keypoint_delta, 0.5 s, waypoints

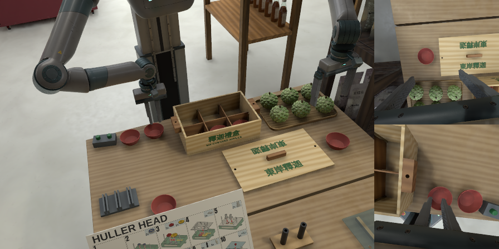R -210 882 1050, 0 100 0, -97 1 -26, 26. L 472 743 956, 0 100 0, -93 0 -36, 128. Base. Camera 1692, -5 66 75, 100 8 0

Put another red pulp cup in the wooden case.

R487536502499500500499500500 L500500500 B500500500
